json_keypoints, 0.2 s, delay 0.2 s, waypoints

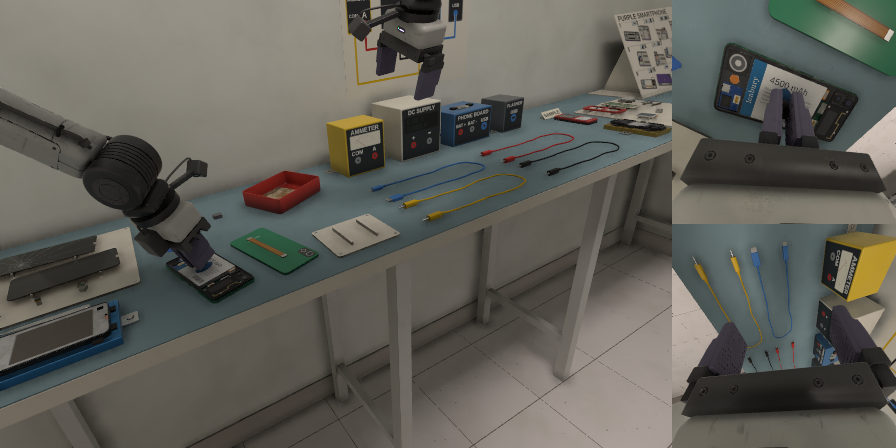R 361 -180 1088, 34 6 -94, 88 32 34, 94. L 251 220 883, 23 -30 -93, -73 -68 4, 8. Base. Camera -333 115 1193, 87 -18 -45, -25 -96 -9
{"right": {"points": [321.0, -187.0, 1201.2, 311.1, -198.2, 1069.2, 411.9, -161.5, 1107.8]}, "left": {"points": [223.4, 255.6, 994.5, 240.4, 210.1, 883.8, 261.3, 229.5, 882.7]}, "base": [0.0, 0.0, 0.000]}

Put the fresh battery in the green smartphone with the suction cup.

{"right": {"points": [321.0, -186.8, 1201.5, 310.9, -198.1, 1069.6, 411.9, -161.7, 1107.9]}, "left": {"points": [223.1, 250.1, 993.0, 243.5, 212.5, 880.5, 258.1, 226.1, 880.4]}, "base": [0.1, 0.0, 0.000]}
